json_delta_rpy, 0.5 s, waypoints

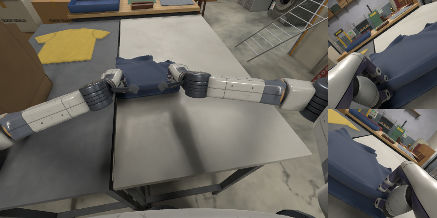R 625 -57 78, 39 17 -90, 89 17 42, 4, tips 16 31 124, 20 50 125, 4 49 126, -13 47 122, -28 50 109. L 604 142 79, 42 -9 -90, -91 -4 -42, 5, tips 16 -29 125, 23 -49 125, 3 -49 126, -13 -47 122, -28 -49 109. Base. Head -3 52. Camera 126 -4 517, 62 -3 -78, -5 -100 0

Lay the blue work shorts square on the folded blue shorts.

{"right": {"position": {"x": -0.3, "y": -0.1, "z": 0.1}, "grip": 0.50, "thumb": {"thumb_x": -1.6, "thumb_y": -15.3, "thumb_z": 0.1}, "index": {"index_x": 0.4, "index_y": 29.1, "index_z": -0.4}, "middle": {"middle_x": 0.0, "middle_y": 28.9, "middle_z": -1.0}, "ring": {"ring_x": 0.1, "ring_y": 27.8, "ring_z": -0.1}, "little": {"little_x": -0.9, "little_y": 28.5, "little_z": 0.2}}, "left": {"position": {"x": -0.2, "y": -0.1, "z": 0.1}, "rotation": {"roll": 0.0, "pitch": 0.1, "yaw": 0.0}, "grip": 0.51, "thumb": {"thumb_x": -0.7, "thumb_y": 14.2, "thumb_z": -0.5}, "index": {"index_x": -2.7, "index_y": -30.5, "index_z": -0.3}, "middle": {"middle_x": 1.4, "middle_y": -28.9, "middle_z": -1.0}, "ring": {"ring_x": -0.1, "ring_y": -30.1, "ring_z": -0.5}, "little": {"little_x": -0.8, "little_y": -28.5, "little_z": 0.2}}, "base": {"forward": 0.0, "left": -0.1, "turn_left": 0.0}}
